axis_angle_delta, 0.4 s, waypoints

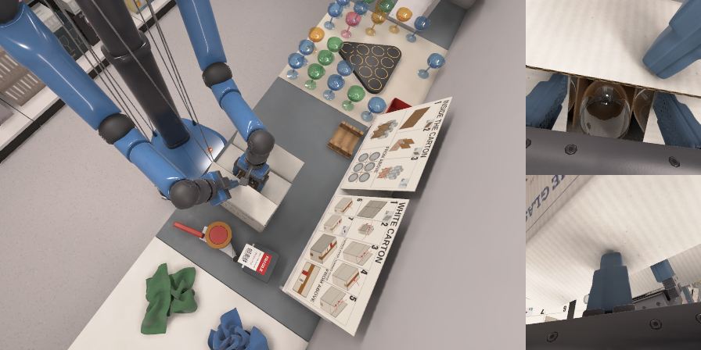R 597 33 291, 1 64 -77, -98 17 12, 0. L 604 88 244, 9 -25 -96, -94 -35 0, 93. Base. Camera 814 -76 1105, -22 24 -94, 58 81 7

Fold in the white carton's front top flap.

right position: -0.5 1.3 -1.7; rotation: -0.81 -0.59 -0.08 5.6
left position: -0.7 1.5 4.4; rotation: 0.18 -0.98 -0.08 16.2; gripper: 5.9
base: 0.0 0.0 0.0
